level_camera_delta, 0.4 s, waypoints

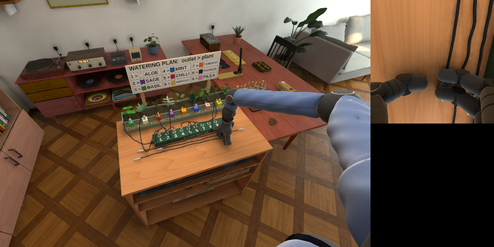R 252 910 700, 4 100 1, -29 0 96, 12, tips 0 -18 156, 15 17 158, -15 15 156. Base. Camera 920, 0 73 68, 100 0 0

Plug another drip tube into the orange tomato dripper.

R501502498499500500512t500495502i500504502m500512507 B500500500
